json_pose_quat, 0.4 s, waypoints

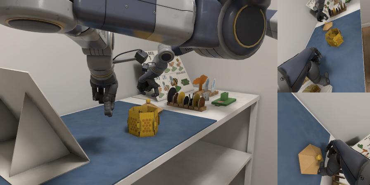R 700 -113 82, 4 -20 -98, 99 16 1, 23, tips 16 20 107, 17 73 108, 6 43 75, -10 40 66, -22 39 60. L 433 238 128, 0 0 -100, -82 57 0, 34, tips 15 -13 110, 15 -81 111, 6 -44 74, -10 -40 66, -21 -39 60. Base. Camera -196 596 340, 79 -58 -21, -59 -81 0
{"right": {"position": [0.700, -0.113, 0.082], "rotation": [0.080, 0.643, 0.759, -0.065], "gripper": 0.023, "thumb": [0.016, 0.020, 0.107], "index": [0.017, 0.073, 0.108], "middle": [0.006, 0.043, 0.075], "ring": [-0.010, 0.040, 0.066], "little": [-0.022, 0.039, 0.060]}, "left": {"position": [0.433, 0.238, 0.128], "rotation": [0.001, -0.462, 0.887, 0.000], "gripper": 0.034, "thumb": [0.015, -0.013, 0.110], "index": [0.015, -0.081, 0.111], "middle": [0.006, -0.044, 0.074], "ring": [-0.010, -0.040, 0.066], "little": [-0.021, -0.039, 0.060]}, "base": [0.000, 0.000, 0.000]}

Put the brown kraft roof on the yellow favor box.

{"right": {"position": [0.698, -0.111, 0.052], "rotation": [0.080, 0.645, 0.757, -0.066], "thumb": [0.016, 0.021, 0.106], "ring": [-0.010, 0.040, 0.067], "little": [-0.021, 0.039, 0.060]}, "left": {"rotation": [0.001, -0.461, 0.887, 0.000], "gripper": 0.035, "thumb": [0.015, -0.013, 0.111], "middle": [0.007, -0.044, 0.074], "ring": [-0.010, -0.040, 0.065], "little": [-0.020, -0.039, 0.059]}}
